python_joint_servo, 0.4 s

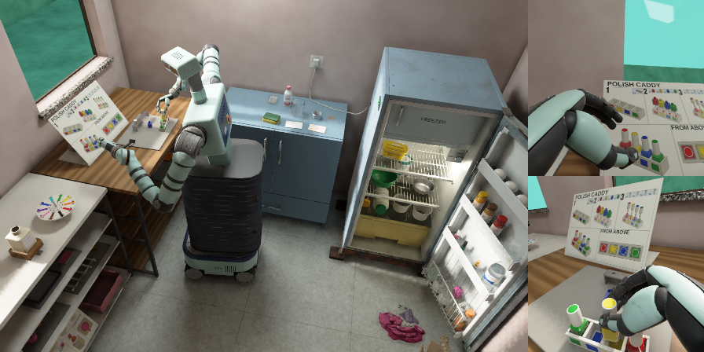R joints -21 108 -16 107 16 40 98, 380 -384 857, -3 77 -64, 100 4 0, 12, tips 12 27 105, 19 51 105, 5 52 106. L joints 29 25 -25 115 23 -36 75, 545 27 930, 39 -81 -45, -86 -13 -50, 37, tips 13 -14 104, 18 -64 105, 4 -64 105. Torso joints 195. Base. Camera -283 1532 2125, 2 -74 -67, -100 -6 3
right.servo_j([-0.364, 1.880, -0.271, 1.863, 0.278, 0.697, 1.715])
right.gripper.move(0.012)
right.move_thumb(0.012, 0.027, 0.105)
right.move_index(0.019, 0.051, 0.105)
right.move_middle(0.005, 0.052, 0.106)
left.servo_j([0.498, 0.434, -0.438, 2.008, 0.396, -0.633, 1.311])
left.gripper.move(0.037)
left.move_thumb(0.013, -0.014, 0.104)
left.move_index(0.018, -0.064, 0.105)
left.move_middle(0.004, -0.064, 0.105)
torso.move(0.195)
base.move(0.000, 0.000, 0.000)

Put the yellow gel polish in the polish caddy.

right.servo_j([-0.436, 1.943, -0.250, 1.904, 0.487, 0.650, 1.557])
right.gripper.move(0.000)
right.move_thumb(0.013, 0.041, 0.100)
right.move_index(0.019, 0.046, 0.103)
right.move_middle(0.005, 0.044, 0.103)
